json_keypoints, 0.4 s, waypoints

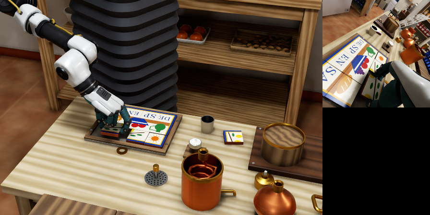R 315 -361 800, 0 0 -100, 88 47 0, 51, tips 15 13 124, 24 79 125, 7 79 125, -10 42 56, -22 42 51. Base. Camera 1172 -1010 1579, -59 59 -56, 71 71 0
{"arm": {"points": [315.1, -361.2, 920.3, 284.0, -377.7, 800.3, 346.2, -344.3, 800.3], "thumb": [14.9, 13.5, 124.4], "index": [24.0, 78.7, 125.2], "middle": [6.8, 79.4, 124.8], "ring": [-9.9, 42.3, 55.9], "little": [-21.7, 42.0, 50.5]}, "base": [0.0, 0.0, 0.000]}

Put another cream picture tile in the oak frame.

{"arm": {"points": [312.7, -361.5, 913.2, 288.4, -374.4, 793.1, 337.9, -348.7, 793.3], "thumb": [16.9, 25.5, 123.4], "index": [22.8, 72.8, 124.7], "middle": [6.1, 74.5, 123.9], "ring": [-10.1, 42.5, 55.7], "little": [-21.4, 42.0, 50.5]}, "base": [0.3, 0.1, 0.000]}
